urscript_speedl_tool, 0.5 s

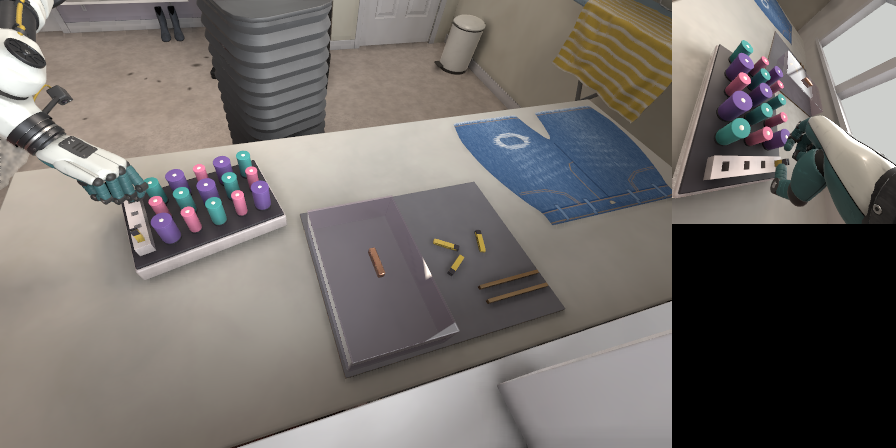R -366 484 368, 6 97 -25, 100 -7 -3, 12, tips 17 28 107, 17 66 108, 6 44 74, -10 41 65, -22 39 59. Base. Camera 621, 6 82 57, 100 -8 0

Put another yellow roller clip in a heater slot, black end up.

speedl(in_tool([0.021, -0.031, -0.003, 0.49, 0.53, 0.97]), a=5)
rq_move(224)
set_thumb([0.000, 0.000, 0.000])
set_index([0.000, 0.000, 0.000])
set_middle([0.000, 0.000, 0.000])
set_ring([0.000, 0.000, 0.000])
set_little([0.000, 0.000, 0.000])
set_base([0.000, 0.000, 0.000])
